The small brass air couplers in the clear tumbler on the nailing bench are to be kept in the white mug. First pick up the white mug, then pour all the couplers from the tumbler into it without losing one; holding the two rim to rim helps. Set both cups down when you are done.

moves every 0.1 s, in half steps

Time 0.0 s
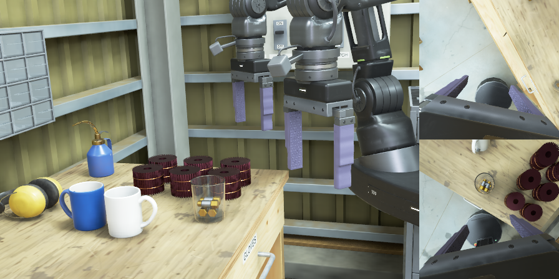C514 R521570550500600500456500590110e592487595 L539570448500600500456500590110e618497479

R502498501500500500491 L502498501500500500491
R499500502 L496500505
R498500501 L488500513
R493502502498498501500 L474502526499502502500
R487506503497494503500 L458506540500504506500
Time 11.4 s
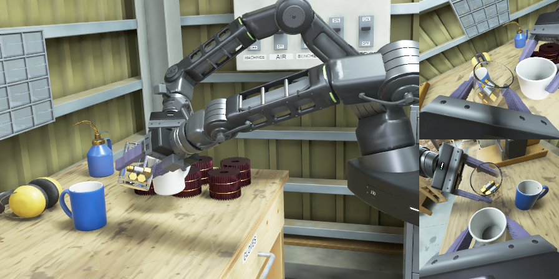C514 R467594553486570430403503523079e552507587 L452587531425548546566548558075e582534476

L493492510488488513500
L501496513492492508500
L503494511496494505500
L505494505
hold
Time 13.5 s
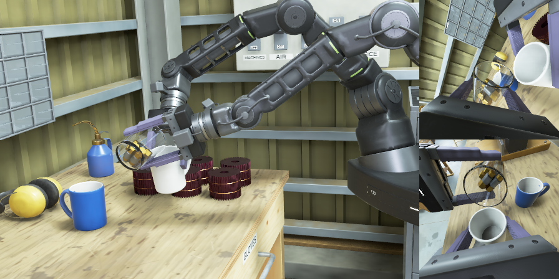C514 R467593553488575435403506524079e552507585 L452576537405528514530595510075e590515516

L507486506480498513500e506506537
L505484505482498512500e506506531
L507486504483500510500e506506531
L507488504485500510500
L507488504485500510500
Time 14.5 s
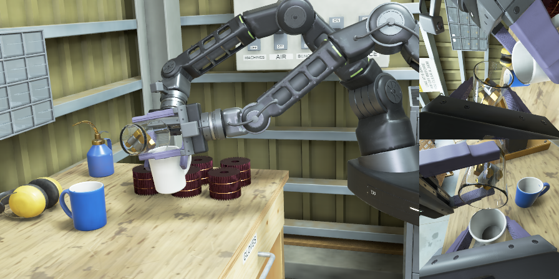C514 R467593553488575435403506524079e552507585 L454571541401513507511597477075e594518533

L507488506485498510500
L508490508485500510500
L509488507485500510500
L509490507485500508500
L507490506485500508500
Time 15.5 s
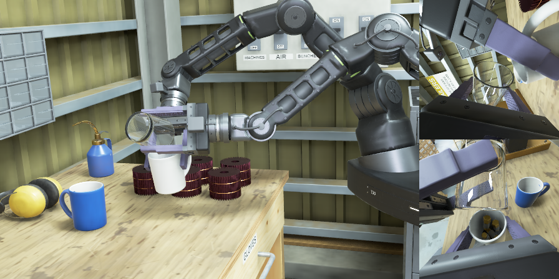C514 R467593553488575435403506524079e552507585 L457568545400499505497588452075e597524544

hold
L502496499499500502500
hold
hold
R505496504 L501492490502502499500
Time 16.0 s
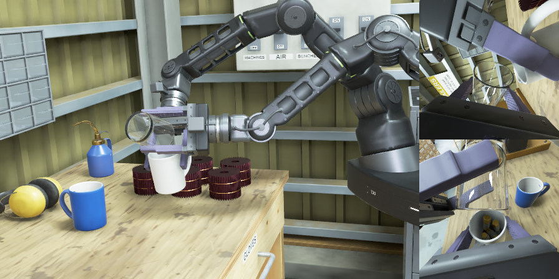C514 R467593553488575435403506524079e552507585 L456568545400498505496587451075e597525545

R506496508 L497488481508502494500
R504494507499504502500 L496490476514504487500
R503494505499506502500 L500494477520504481500
R499494502499508502500 L503496480523506477500
R499494502499510502500 L507500483525506476500
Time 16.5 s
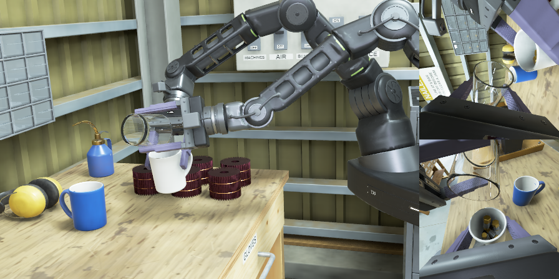C514 R467593555484574435404504529079e554506586 L455567539401513510510594467075e596516533

R498492501498512501500 L509502484526506474500
R496492501498514501500 L511504484526506474500
R494494500499514502500 L514506487525506476500
R494494498499514502500 L516508488525506476500
R494492498499514502500 L517510490526506474500
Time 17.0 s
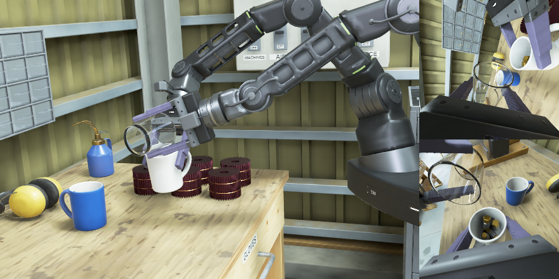C514 R465593555474573437409503541079e557503587 L458570535408534520532594490075e596508512

R492492498499514504500 L521512491526508474500
R490492497497514503500 L523512492525508476500
R491492495498514501500 L522512494527506476500
R491494495499514502500 L525514499527506476500
R489494495499514504500e503498488 L529516500525506476500
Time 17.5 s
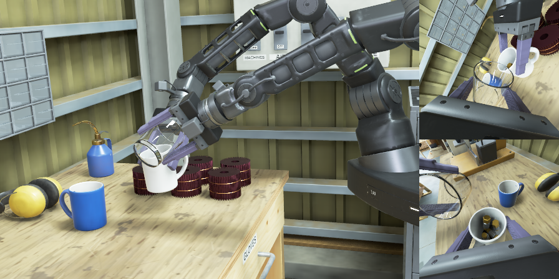C514 R461592554464571440416502553079e559501587 L464575534420548535554583510075e594512485

R487492494499514504500 L531518502525506476500
R487494494499516502500 L530518504527508476500
R487494494498516501500 L531520507528508475500
R487494494497514503500 L533522509528506475500
R485496494499516504500 L536524512527506476500
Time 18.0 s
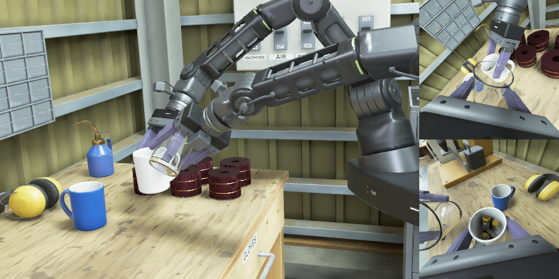C514 R456592552453570445424501565079e561500585 L472582535435555552573563525075e592523468

R486498492499516502500 L536524512527506476500
R486498490498516501500 L536524512528506475500e489544472
R486498492497516503500 L536526514528506475500e490544476
R487500494499516504500 L536528514525506476500e489546478
R489502495499516504500 L534528514525506476500e489548480
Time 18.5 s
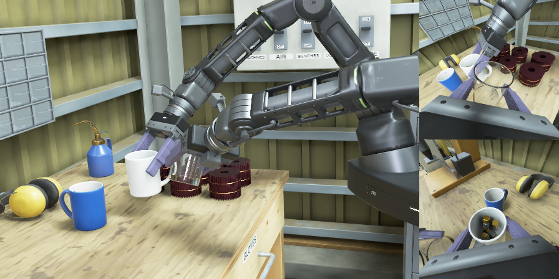C514 R452593550444568453436500577079e561500583 L481589539451553569587536534075e591534459

R490502493497514503500 L530524512525506478500e490546485
R489502495498514501500 L526522511522506479500
R489504495499514502500 L525522509520504481500
R491504493499510502500 L525520509519504483500
R493508494499508502500 L523524506519504485500
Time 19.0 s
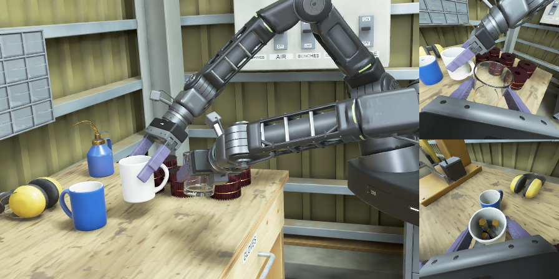C514 R448596548437566459446500584079e560501581 L488597542465546582593511534075e589545456

R493512496499508502500 L521528506516502486500
R493516494 L519534505511502489500
R493520494 L519538505507502491500
R495524496 L516538502504502495500
R499522498 L510534501
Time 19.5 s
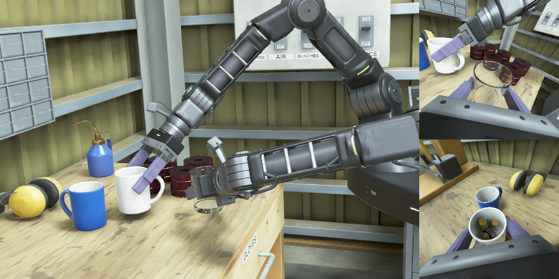C514 R445603547436566461448500585079e556505578 L492607543470542586594500533075e588555454

R502518499 L506526500
R502514499 L506518500
R504510499 L504512501
R504504499 L502508501
hold
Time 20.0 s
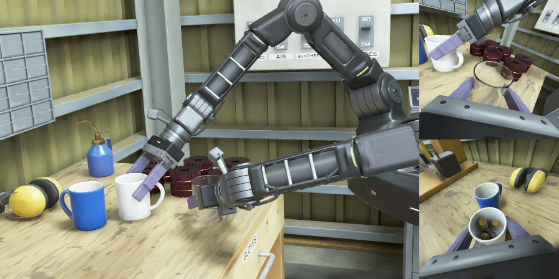C514 R445606547435565461448500585079e554507577 L492612543470542586594500533075e588558454

hold
L502496499
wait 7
R502500499500500500515 L502496499500500500518
L502498501
hold
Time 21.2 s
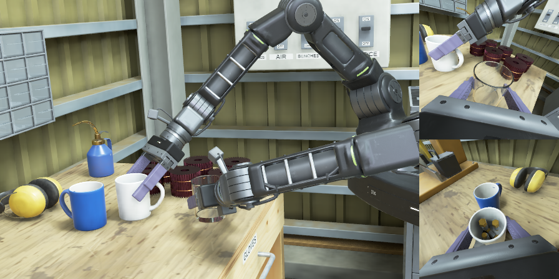C514 R445606547435565461448500585079e554507577 L492612543470542586594500533077e588558454

hold
R502500501
hold
R502498501500500500507 L504498499500500500508
R506494502 L505496495
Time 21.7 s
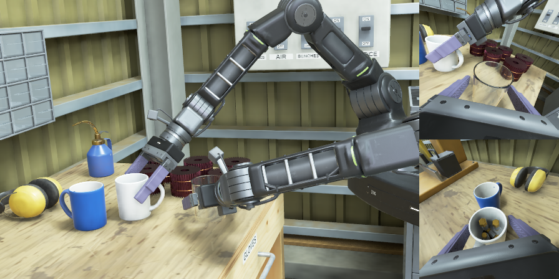C514 R445607546435566461448500585101e554507577 L492612543470542586594500533101e588558454

R511486505 L507490490
R520474512 L509474482
R531462517 L512456472
R536450520 L515440463
R540440521 L518428459
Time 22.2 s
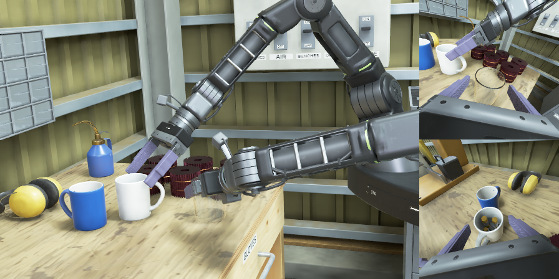C514 R452597551435565461448500585101e561500583 L495601535470542586594500533101e592552450

R538436521 L515422461
R534434520 L515420467502500501500
R527440514 L512430472
R520448512500500500509 L510440478500500500509
R514462508 L506456485
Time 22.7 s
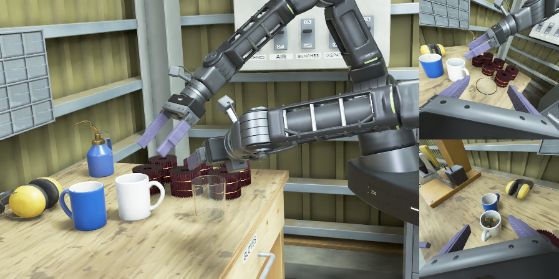C514 R459581555435565461448500585101e574493594 L498582527469542585594500534101e599541447

R511474505 L504472493
R505486504 L503486497
hold
hold
L502498501
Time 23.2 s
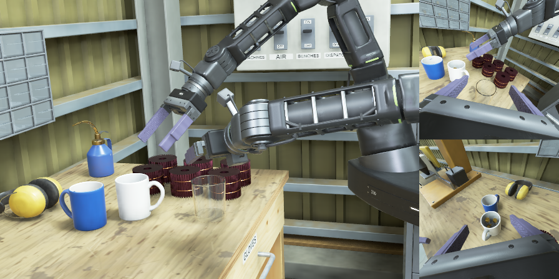C514 R460579556435565461448500585110e577492595 L498579526470542586594500534110e600539447

hold
hold
hold
hold
hold
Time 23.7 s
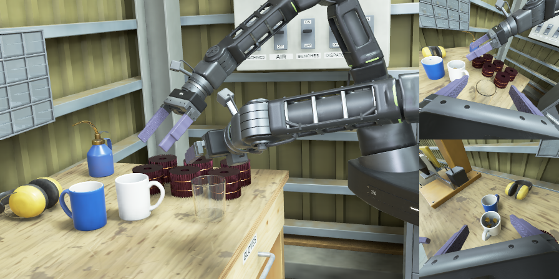C514 R460579556435565461448500585110e577492595 L498579526470542586594500534110e600539447

done
